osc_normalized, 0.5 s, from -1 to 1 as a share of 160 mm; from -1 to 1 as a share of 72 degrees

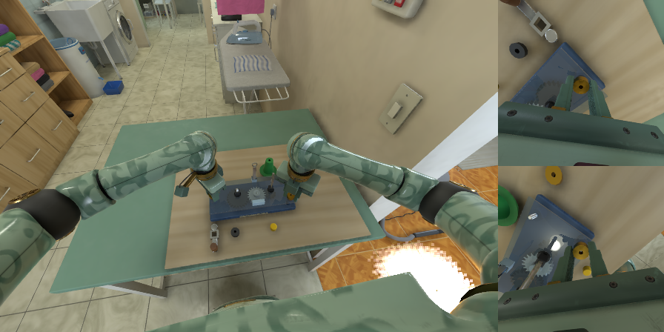R 400 -200 85, 1 -1 -100, -67 -74 0, 24. L 448 49 84, 0 0 -100, 84 54 0, 24. Base. Head -10 51. Camera 129 -13 603, 62 -11 -78, -18 -98 0

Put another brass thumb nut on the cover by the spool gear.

[0.001, 0.001, 0.010, -0.001, 0.007, -0.101, 1.00, 0.013, 0.005, 0.004, 0.005, -0.006, -0.108, 1.00, 0.000, 0.000, 0.000, 0.000, 0.000]
